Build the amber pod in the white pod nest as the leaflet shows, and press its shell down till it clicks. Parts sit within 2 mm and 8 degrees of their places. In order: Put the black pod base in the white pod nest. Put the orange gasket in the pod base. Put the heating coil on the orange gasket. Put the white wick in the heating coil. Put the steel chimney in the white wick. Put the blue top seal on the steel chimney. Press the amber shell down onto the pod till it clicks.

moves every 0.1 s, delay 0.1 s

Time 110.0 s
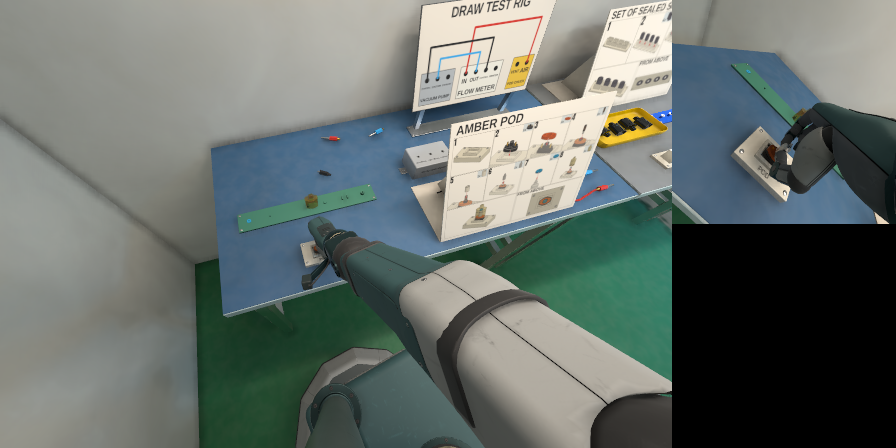C560 R491646320493599509461489591002t517533607i518557608m507544568e535531237 E564560

R500495500
R500494500
R500494500
R500494500
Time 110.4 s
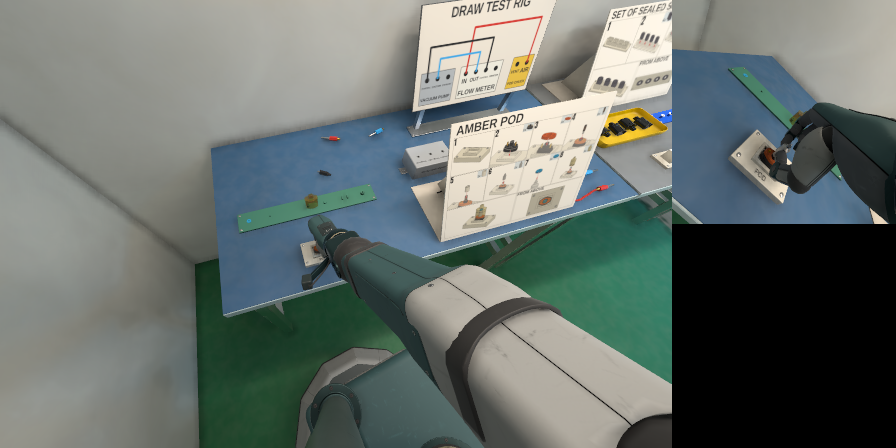C560 R491643320492599510461487591002t517533607i518557608m507544568e536531235 E564560

hold
hold
hold
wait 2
R500499500496500498500
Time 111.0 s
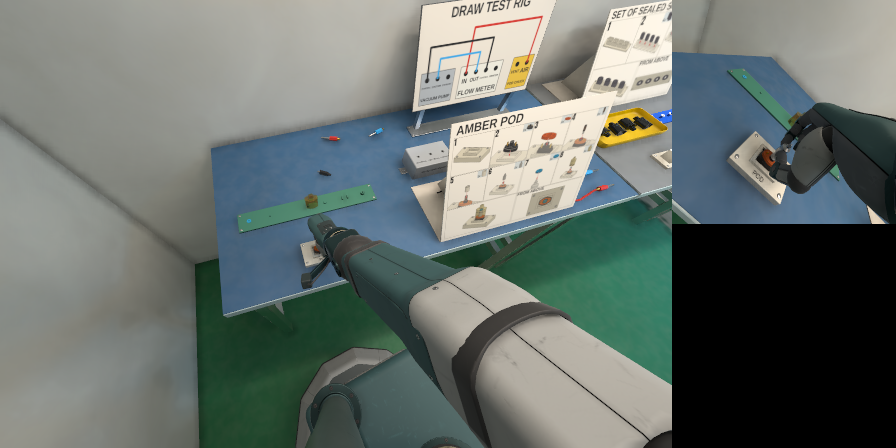C560 R491642320492599510461488591002t517533607i518557608m507544568e536530234 E564560

R500499501493500496500
R500500502492500496500
R500500501492499496500
R500501500495499497500
